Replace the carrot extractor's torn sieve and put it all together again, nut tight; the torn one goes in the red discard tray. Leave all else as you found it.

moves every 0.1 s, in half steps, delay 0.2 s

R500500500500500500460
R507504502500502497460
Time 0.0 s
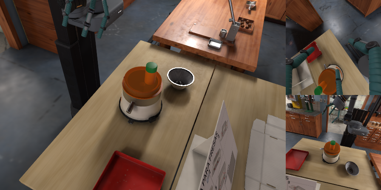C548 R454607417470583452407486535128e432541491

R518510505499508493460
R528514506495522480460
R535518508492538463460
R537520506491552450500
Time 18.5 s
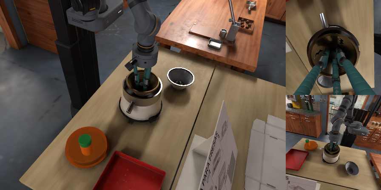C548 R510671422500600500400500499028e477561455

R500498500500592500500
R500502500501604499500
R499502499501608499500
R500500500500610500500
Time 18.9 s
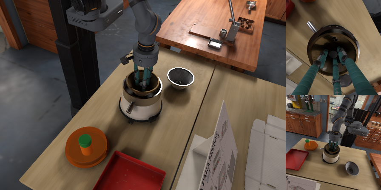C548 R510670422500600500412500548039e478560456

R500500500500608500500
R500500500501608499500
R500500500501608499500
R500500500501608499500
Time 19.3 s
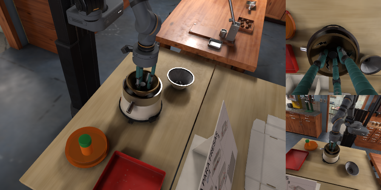C548 R510671422500600500476500597039e480559456

R500500500500608500500
R500500500500608500500e499500501
R500500500500608500500
R497500500500608497500
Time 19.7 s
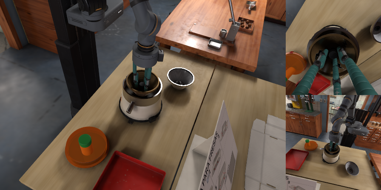C548 R510671422500600500556500583039e481559456

R500502500500608497500
R501500501501608499500
R500500500501610499500
R499500499500608500500
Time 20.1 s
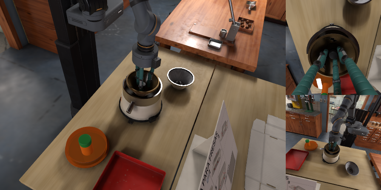C548 R510671422500600500599500515039e481558456

R500500500500608500500
R501500501500608500500
R500500500501608499500
R499500499501608499500
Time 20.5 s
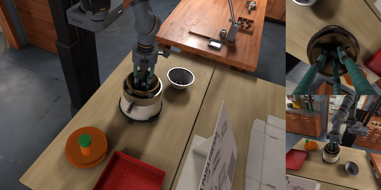C548 R510671422500600500578500437039e483557457

R499502499500608500500
R500502500500608500500
R501500501500608500500
R500500500500608500500e503500503
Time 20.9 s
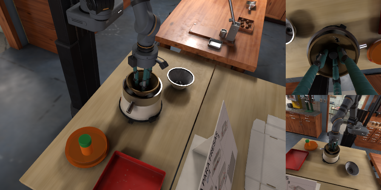C548 R510671422500600500506500400039e485557457

R500500500500600500461
R499500499500556500500
R500500500500502500500
R501500501500448500500
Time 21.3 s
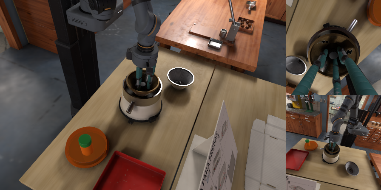C548 R510671422500600500436500423037e486557458

R500500500500408500500
R500498500499392501500
R500498500499390501500
R500498500499390501500
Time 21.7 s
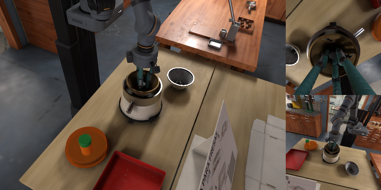C548 R510671422500600500477500403029e486557457

R501496501499390501500
R501496501499390501500
R501496501497390500500
R501494501497392500500
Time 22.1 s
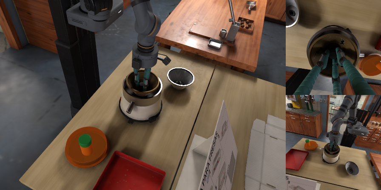C548 R510671422500600500557500418028e484557457

R501494501499392501500
R501494501499390501500
R501494501500390500500
R501494501500392500500
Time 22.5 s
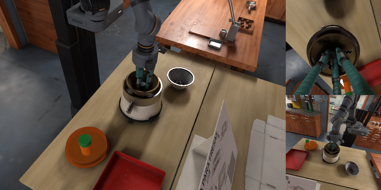C548 R510671422500600500599500487028e483558457

R501494501499392501500
R501494501499390501500
R501494501499390501500
R501494501499390501500
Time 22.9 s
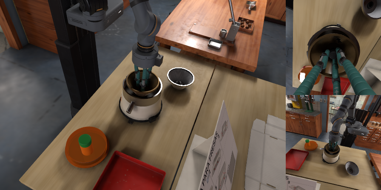C548 R510671422500600500576500565028e481558456

R501494501499390501500e489504500
R501494501499392501500
R501494501497392500500
R501494501497390500500
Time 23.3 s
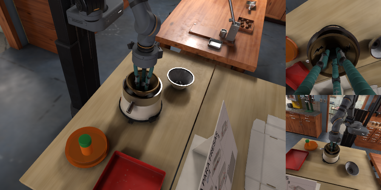C548 R510671422500600501502499600028e479559455

R501494501497390500500
R501494501497392500500
R501494501497390500500
R501494501497390500500
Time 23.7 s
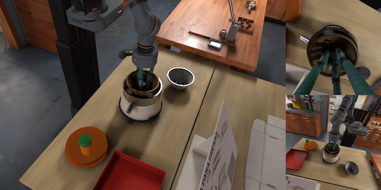C548 R510671422500600501428500569028e478560455

R501494501497398500500
R501494501497438500500
R501494501497478500500
hold
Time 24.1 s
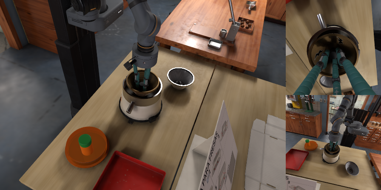C548 R510671422500600501400500500028e478561455

hold
R499500501500500500500
hold
hold
hold
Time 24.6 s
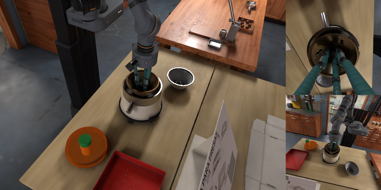C548 R510671422500600501400500495028e478561455

R501496501500508500511
R501496501497522500500
R501496501497556500500
R499500501500592500500
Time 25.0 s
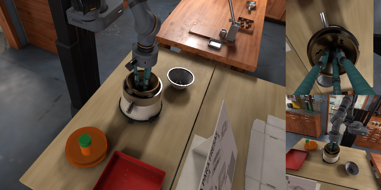C548 R510670422500600501400500499032e478561455

R499500499501608499500
R500500497501608499500
R499500499501608499500
R500500500501610499500
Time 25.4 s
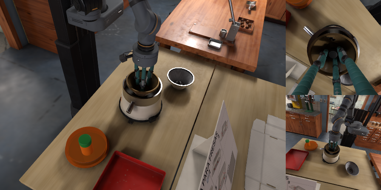C548 R510670422500600500422500563039e479559456

R500500500501610499500
R501502501500608500500
R500502500500610500500
R500500500501610499500
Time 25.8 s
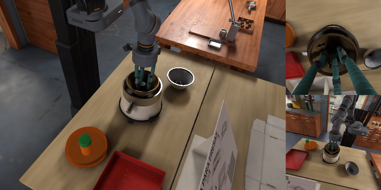C548 R510670422500600500494500600039e480559456

R500500500501608499500
R500500500501608499500e500500500
R500500500500610500500
R499500499500610500500
